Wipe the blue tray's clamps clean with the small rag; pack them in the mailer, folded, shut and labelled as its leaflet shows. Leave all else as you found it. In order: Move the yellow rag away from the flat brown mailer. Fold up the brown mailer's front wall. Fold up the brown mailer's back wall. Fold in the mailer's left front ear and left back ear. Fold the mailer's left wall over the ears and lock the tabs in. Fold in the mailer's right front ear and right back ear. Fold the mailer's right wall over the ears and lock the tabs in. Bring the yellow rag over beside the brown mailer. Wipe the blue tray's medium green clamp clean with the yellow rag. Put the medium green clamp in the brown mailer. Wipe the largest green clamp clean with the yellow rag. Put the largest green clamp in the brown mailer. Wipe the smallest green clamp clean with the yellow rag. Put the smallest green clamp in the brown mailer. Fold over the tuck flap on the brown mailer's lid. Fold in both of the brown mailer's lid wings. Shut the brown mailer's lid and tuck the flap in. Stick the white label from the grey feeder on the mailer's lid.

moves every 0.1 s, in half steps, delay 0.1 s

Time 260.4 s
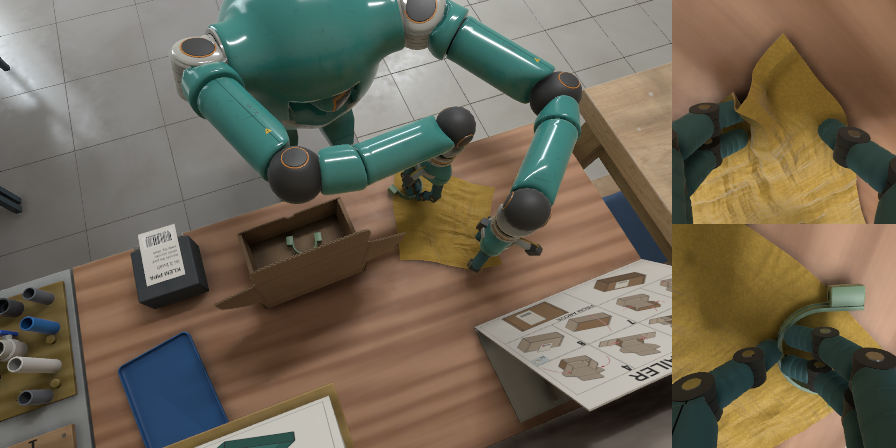C569 R548708354491599494435499576000t500490646i512508646m488505645e484644328 L582709319500600500450500413048t500533645i512469645m488467646e611663386

R541488433513500489500
R547502419514502487500
R545516423512502488500
R530524452505500493500
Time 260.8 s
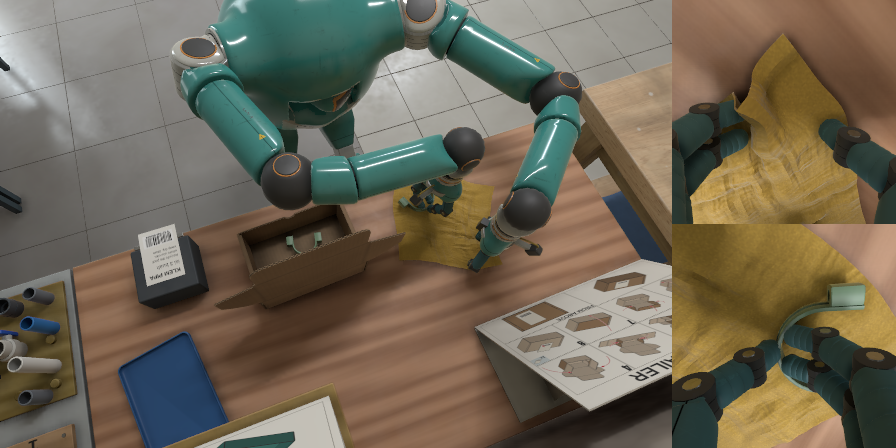C569 R554706342498600502435498576000t500490646i512508646m488505645e483647326 L582709319500600500450500413048t500533645i512469646m488467646e611663386

R510524488
R482516531
R459510562500500500500e473488482
R448510581e471490481
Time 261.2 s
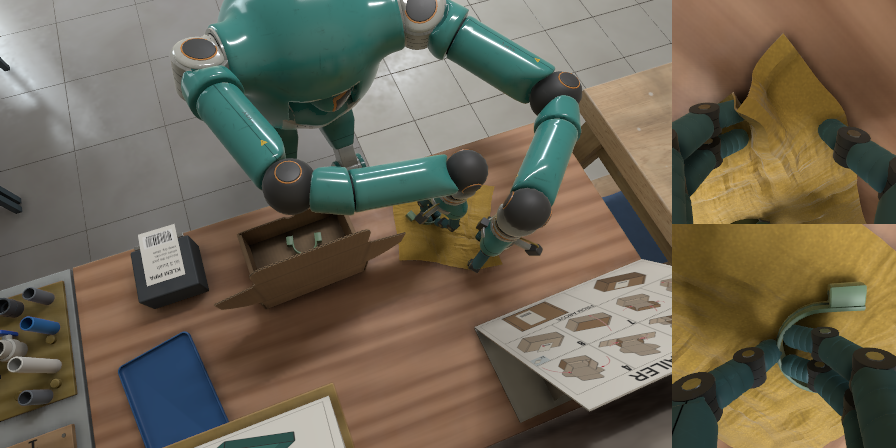C569 R557709339502600504435498576000t500490646i512507645m488505645e482649325 L582709319500600500450500413048t500533645i512469646m488467646e611663386

R451508577e480494487
R470496548502500504500i500487495
R495486509500500504500
R524482466498500505500
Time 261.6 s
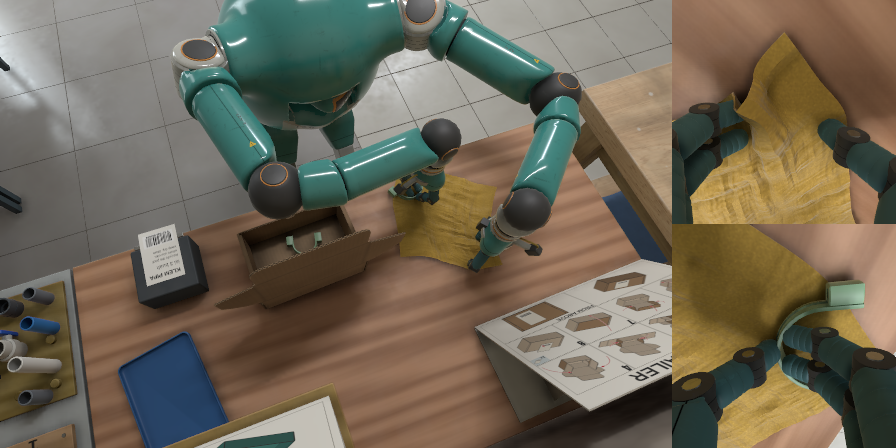C569 R547709354501600504435498576000t500490646i512508645m488505645e478647323 L582709319500600500450500413048t500533645i512469646m488467646e612664386

R542486435497500508500i500485493
R549502423495500509500
R548518425495500509500
R530524452
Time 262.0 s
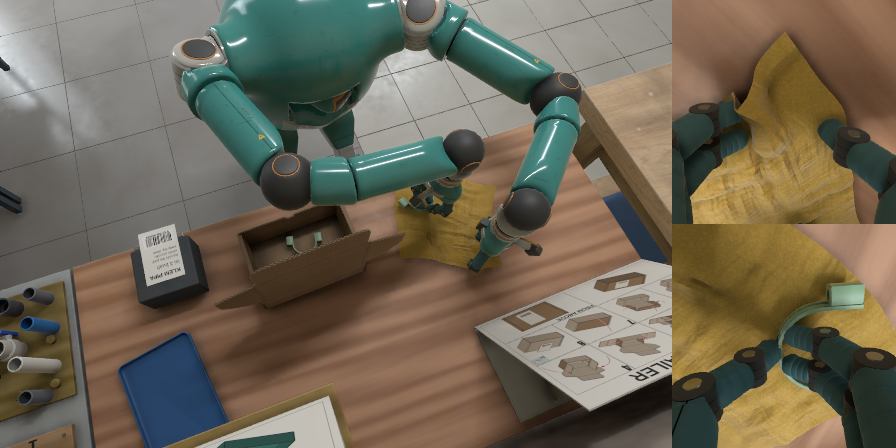C569 R554706342496600502435496576000t500490646i512508646m488505645e484646327 L582709319500600500450500413048t500533645i512469646m488467646e611664386

R509524487
R481516529
R460512564
R450512580
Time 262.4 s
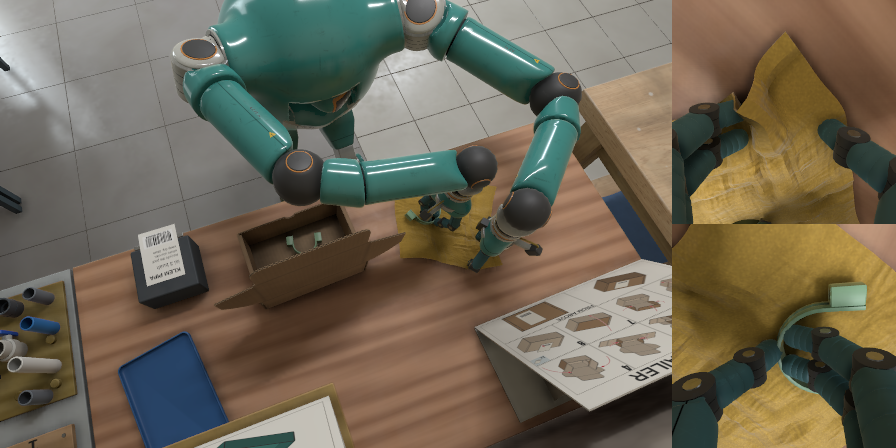C569 R556710339494600501435496576000t500490646i512508645m488505645e486648328 L582709319500600500450500413048t500533645i512469646m488467646e611664386

R451510577
R468510549501500502500m500486493
R484510526 Lt500502501i500500501
hold
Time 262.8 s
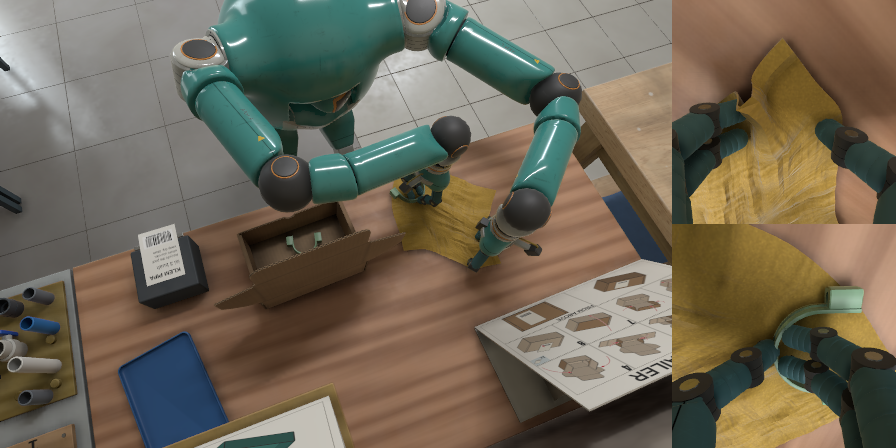C569 R548709352496600499435498576000t500488646i512506645m488502644e482646325 L581709319500600500449500414045t500530644i512469645m488467646e612664386

R492512515 Lt500504501i500500501m500502501
Lt500504501
R493508512
R498496501 Li500500501
R503478492
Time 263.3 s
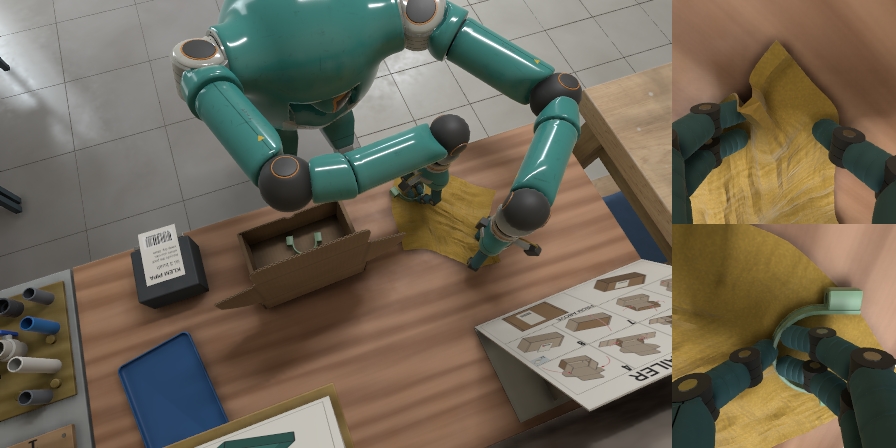C569 R548709352495600499436498576000t500487646i512506645m488501644e482646326 L581709319500600501449501414043t500528644i512470645m488467645e611664386

R505452491
R505430491
R503414496
R495408498
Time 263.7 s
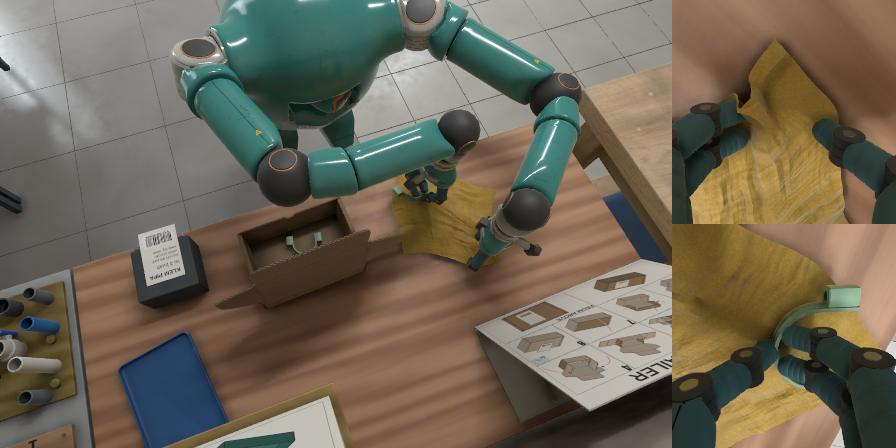C569 R550698349495600499435497576000t500489646i512507646m488503645e482639327 L581709319500600501449501414043t500529644i512470645m488467645e611664386

R476416487500508500500
R454434469498520501500
R432462455498528501500
R419484448497534499500
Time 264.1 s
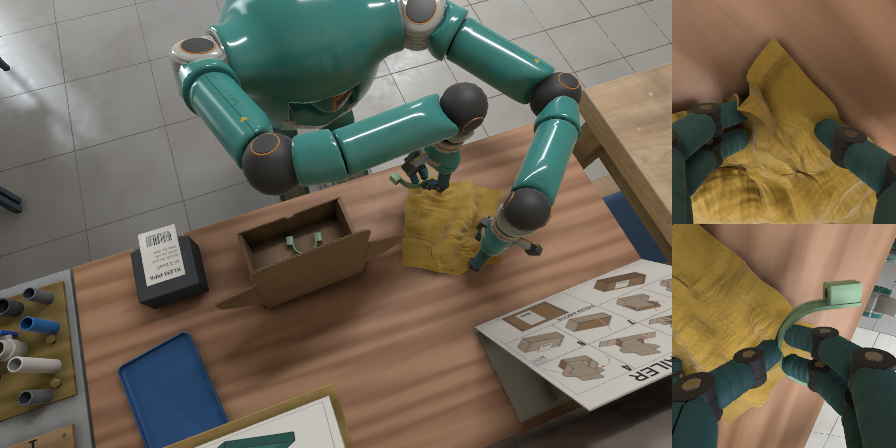C569 R544682347494600499441497580000t500490645i512508646m488505645e476632326 L582709319500600500450500413044t500530644i512470645m488468645e612664386

R412494443497536499500
R412496443496534500500e405484470
R415496444496534502500e406488477
R415496444498536501500
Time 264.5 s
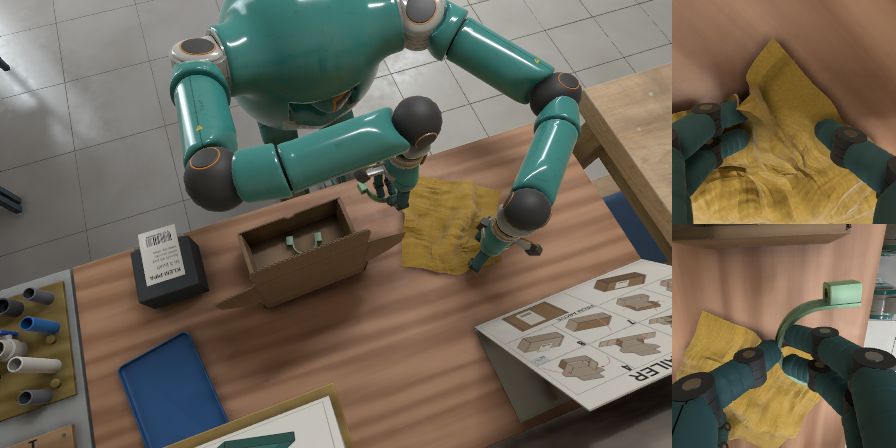C569 R525679336495600498463501593000t500490645i512508646m488505645e456629318 L582709319500600500450500413044t500530644i512470645m488468645e612664386

R413498445498536501500
R412496443496536500500
R414494442496534500500
R415494444496534502500
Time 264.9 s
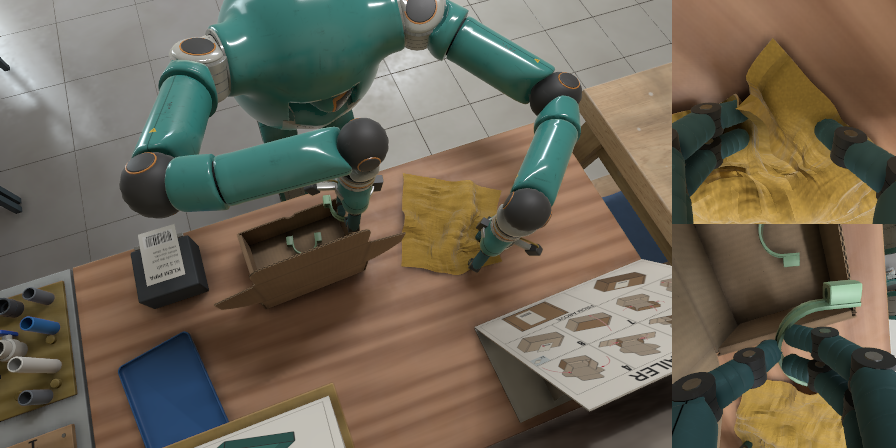C569 R505678324495600496490503599000t500490645i512508646m488505645e435628315 L582709319500600500450500413045t500530644i512470645m488468645e612664386

R415496444496536502500
R415498444496536500500e411498519
R415502444496534500500
R422510449498530501500
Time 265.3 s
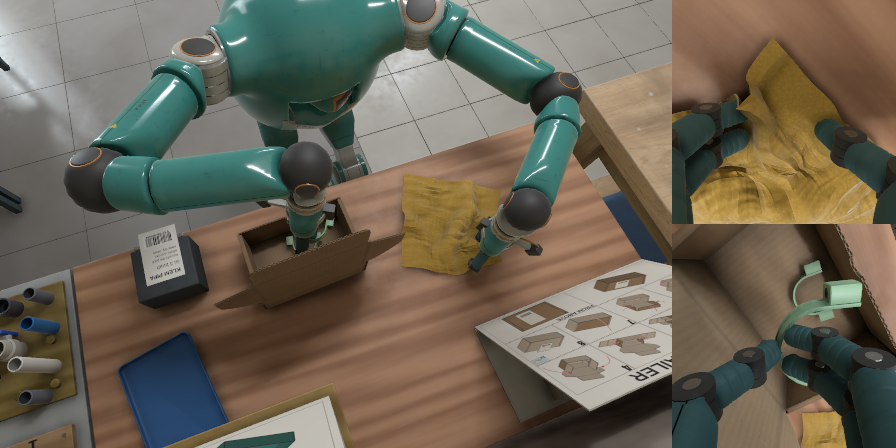C569 R485677312494600494517507598000t500490645i512508646m488505645e415629317 L582709319500600500450500413045t500530644i512470645m488468645e612664386

R450540462498522501500
R481566478498510501500
R498578487
R503580492
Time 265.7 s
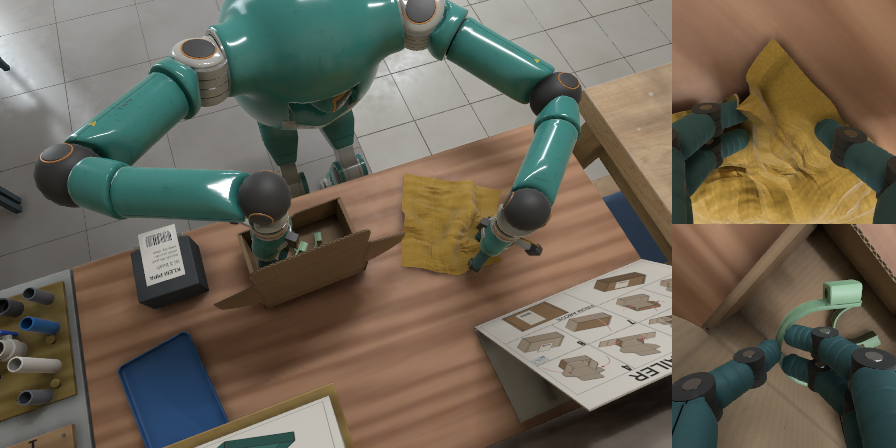C569 R473684305493600494533508594000t500490645i512508646m488505645e404633320 L582709319500600500450500413045t500530644i512470645m488468645e612664386

R504578494
R504574494e499524494
R505562496e502518495
R505544496e505512496
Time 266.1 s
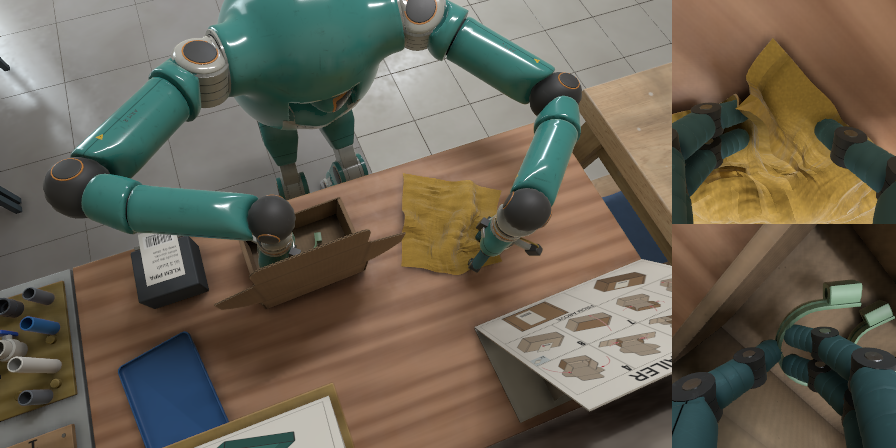C569 R473701304493600494532508594000t500490645i512508646m488505645e404639318 L582709319500600500450500413045t500530644i512470645m488468645e612664386

R503532496
R501526497
R502516499
hold
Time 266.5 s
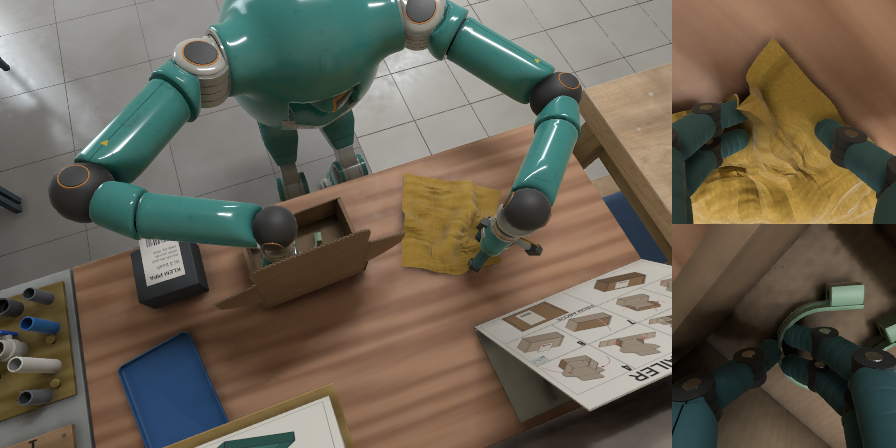C569 R473709304493600494532508594000t500490646i512508646m488505644e404642317 L582709319500600500450500413045t500530644i512470645m488468645e612664386

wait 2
Rt500513494i500492496m500493497
Rt500501500i500499500m500499500
Rt500499500i500501500m500501500
Rt500498499i500503500m500503500
Rt500497499i500504500m500504500
R503504496t500495499i500506500m500507500
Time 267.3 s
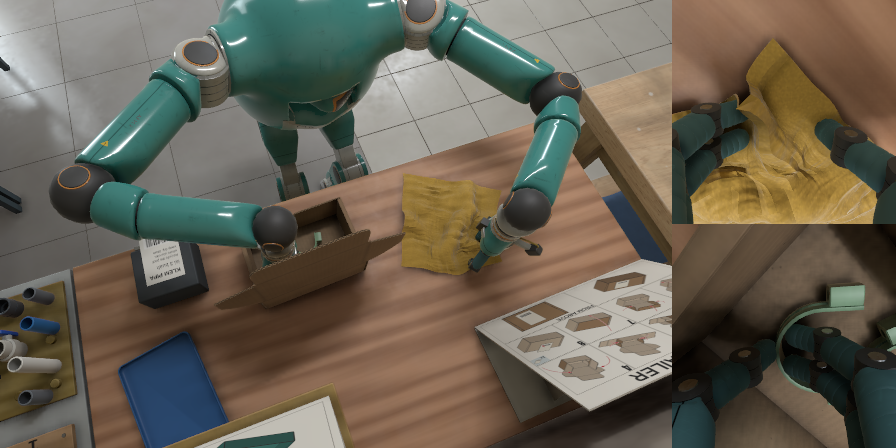C569 R473709304493600494532508594004t500487646i512510646m488507645e404642317 L582709319500600500450500413045t500530644i512470645m488468645e612664386

Ri500506501m500508502
Rt500498500i500504501
hold
hold
Rm500501500
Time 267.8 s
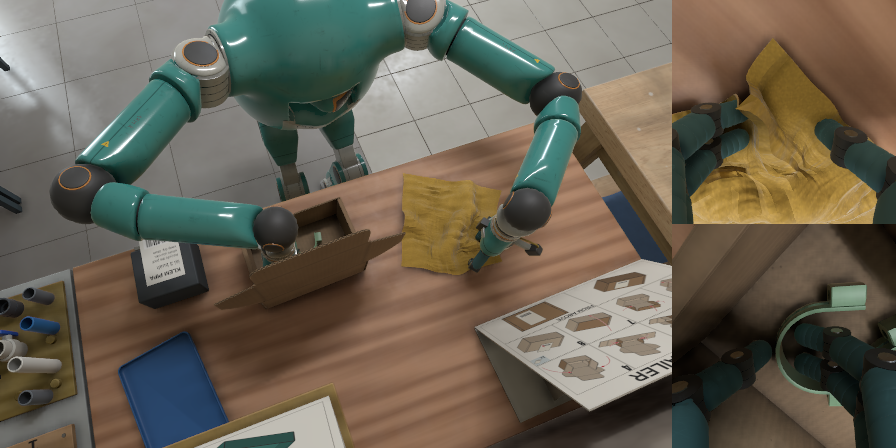C569 R473709304493600494532508594016t500483645i512516647m488515646e404642317 L582709319500600500450500413045t500530644i512470645m488468645e612664386

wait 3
R502482499t500496500i500504500m500504500
R500460500500502500500
R499440503
R498426505m500502500
